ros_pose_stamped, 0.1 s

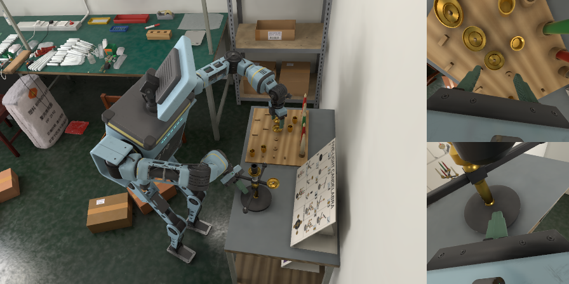R 463 49 32, 81 -24 -53, -29 -96 -1, 0. L 443 492 91, 0 0 -100, 81 -59 0, 72. Base. Camera 950 -772 1445, -41 54 -73, 86 49 -12
right_pose: {position: {x: 0.4629, y: 0.0489, z: 0.0319}, orientation: {x: 0.866, y: -0.129, z: 0.478, w: 0.066}}
right_gripper: {position: 0.0000}
left_pose: {position: {x: 0.4429, y: 0.4921, z: 0.0914}, orientation: {x: -0.890, y: -0.455, z: 0.002, w: 0.001}}
left_gripper: {position: 0.0723}
base: {forward: 0.0000, left: 0.0000, turn_left: 0.000}

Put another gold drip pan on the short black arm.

right_pose: {position: {x: 0.4635, y: 0.0485, z: 0.0305}, orientation: {x: 0.867, y: -0.129, z: 0.476, w: 0.066}}
left_pose: {position: {x: 0.4390, y: 0.5035, z: 0.0829}, orientation: {x: -0.889, y: -0.457, z: 0.001, w: 0.000}}
